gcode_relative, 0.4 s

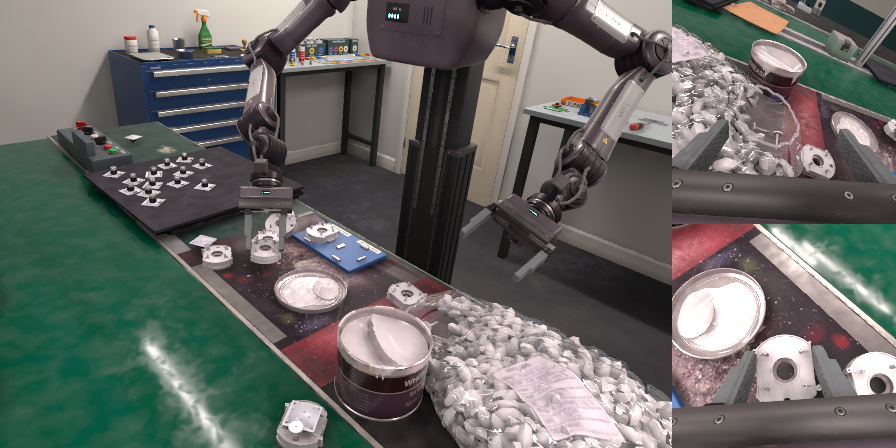R 533 -41 54, 45 45 -77, 70 -71 0, 57. L 363 367 138, 91 -22 -35, -12 -95 29, 110. Base. Camera 1128 623 557, -70 -56 -45, -65 76 5

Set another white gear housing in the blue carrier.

T1 G91 G1 X-79.8 Y55.8 Z7.8 A0.0 B-0.1 C-28.6 S47.0
T2 G91 G1 X-0.5 Y0.5 Z0.0
